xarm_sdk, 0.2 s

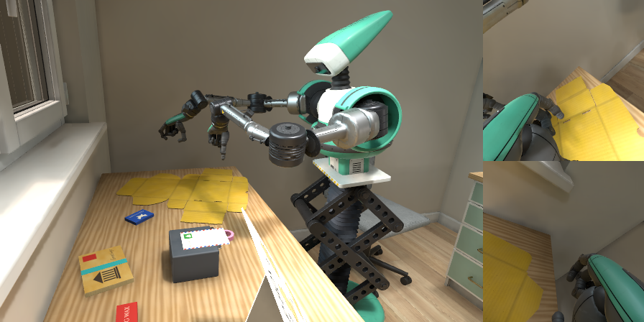R 676 -239 165, 6 -2 -100, 94 -32 6, 31, tips 16 15 109, 16 78 108, 6 44 74, -10 40 66, -21 39 60. L 469 -70 166, -1 0 -100, -3 100 0, 47, tips 15 -4 125, 16 -88 126, 6 -43 74, -10 -40 66, -22 -39 59. Base. Camera 537 1041 495, -12 -94 -31, -99 11 5
right.set_servo_cartesian([676.5, -239.5, 164.9, 176.4, 0.1, 71.2])
right.set_gripper_position(274)
right.move_thumb(15.8, 15.2, 108.6)
right.move_index(15.7, 78.5, 108.4)
right.move_middle(6.1, 43.7, 74.1)
right.move_ring(-9.7, 39.9, 66.2)
right.move_little(-21.5, 39.0, 59.9)
left.set_servo_cartesian([469.4, -69.9, 165.7, 179.9, -0.3, -178.6])
left.set_gripper_position(413)
left.move_thumb(15.4, -4.3, 124.9)
left.move_index(15.5, -88.4, 125.7)
left.move_middle(6.0, -43.3, 74.0)
left.move_ring(-9.7, -39.8, 66.0)
left.move_little(-21.6, -39.1, 59.1)
base.move(0.0, 0.0, 0.0)

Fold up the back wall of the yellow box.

right.set_servo_cartesian([676.7, -239.6, 158.5, 176.2, 0.5, 71.2])
right.set_gripper_position(264)
right.move_thumb(15.8, 16.2, 106.6)
right.move_index(15.7, 77.4, 107.4)
right.move_middle(6.0, 43.4, 74.7)
right.move_ring(-9.8, 39.9, 66.1)
right.move_little(-21.5, 39.0, 58.9)
left.set_servo_cartesian([468.6, -70.0, 160.3, 179.9, -0.8, -178.6])
left.set_gripper_position(433)
left.move_thumb(15.4, -3.3, 124.9)
left.move_index(15.5, -90.6, 124.9)
left.move_middle(5.9, -43.1, 74.7)
left.move_ring(-9.8, -40.1, 66.1)
left.move_little(-21.5, -39.1, 60.1)
